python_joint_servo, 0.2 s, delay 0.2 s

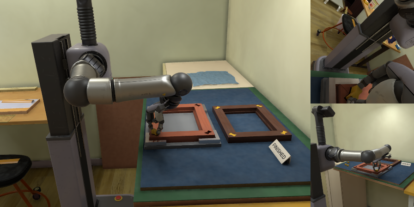R joints 132 87 48 98 -57 -112 -118, 321 -360 66, -3 -2 -100, -71 71 0, 9, tips 13 24 104, 13 54 105, 5 37 57, -8 31 50. Torso joints 757. Base. Camera 338 -1190 493, -1 93 -37, 100 0 -4
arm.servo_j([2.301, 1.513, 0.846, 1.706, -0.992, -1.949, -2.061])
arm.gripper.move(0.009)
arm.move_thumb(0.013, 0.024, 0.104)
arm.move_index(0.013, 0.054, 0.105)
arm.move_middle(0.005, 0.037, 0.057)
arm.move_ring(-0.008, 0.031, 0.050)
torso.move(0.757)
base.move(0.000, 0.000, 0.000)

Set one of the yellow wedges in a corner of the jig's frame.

arm.servo_j([2.293, 1.513, 0.839, 1.707, -0.998, -1.936, -2.069])
arm.gripper.move(0.000)
arm.move_thumb(0.014, 0.035, 0.101)
arm.move_index(0.015, 0.044, 0.102)
